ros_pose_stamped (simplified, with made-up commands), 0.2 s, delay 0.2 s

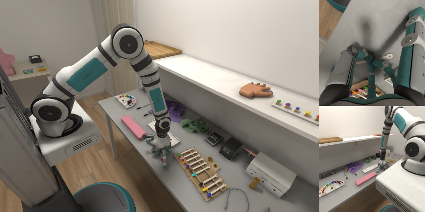R 448 -195 3, 0 0 -100, 97 -23 0, 6, tips 0 -11 133, 108 -35 134, 7 6 132, -8 10 135, -103 -33 137. Base. Camera 17 -599 745, 58 59 -57, 73 -68 4
pose: {position: {x: 0.4478, y: -0.1954, z: 0.0030}, orientation: {x: 0.785, y: 0.619, z: -0.002, w: 0.001}}
gripper: {position: 0.0063}
thumb: {thumb_x: 0.0000, thumb_y: -0.0112, thumb_z: 0.1335}
index: {index_x: 0.1080, index_y: -0.0353, index_z: 0.1337}
middle: {middle_x: 0.0066, middle_y: 0.0064, middle_z: 0.1317}
ring: {ring_x: -0.0081, ring_y: 0.0104, ring_z: 0.1350}
little: {little_x: -0.1031, little_y: -0.0334, little_z: 0.1374}
base: {forward: 0.0000, left: 0.0000, turn_left: 0.000}

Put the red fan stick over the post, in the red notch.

pose: {position: {x: 0.4478, y: -0.1953, z: 0.0029}, orientation: {x: 0.785, y: 0.619, z: -0.001, w: 0.001}}
gripper: {position: 0.0150}
thumb: {thumb_x: 0.0000, thumb_y: -0.0149, thumb_z: 0.1325}
index: {index_x: 0.1121, index_y: -0.0363, index_z: 0.1295}
middle: {middle_x: 0.0090, middle_y: 0.0113, middle_z: 0.1326}
ring: {ring_x: -0.0091, ring_y: 0.0130, ring_z: 0.1328}
little: {little_x: -0.1115, little_y: -0.0359, little_z: 0.1306}
base: {forward: -0.0001, left: -0.0002, turn_left: 0.000}
